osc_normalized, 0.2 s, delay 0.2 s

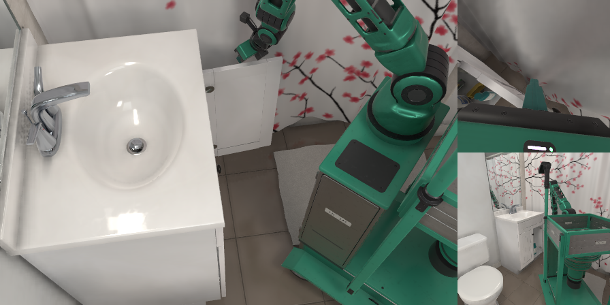R 810 -78 658, 48 -13 -87, -26 -97 0, 0. Camera 191 806 1821, 31 -41 -86, -80 -60 0

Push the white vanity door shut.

[-0.140, 0.106, -0.002, -0.007, -0.010, 0.083, 1.00]
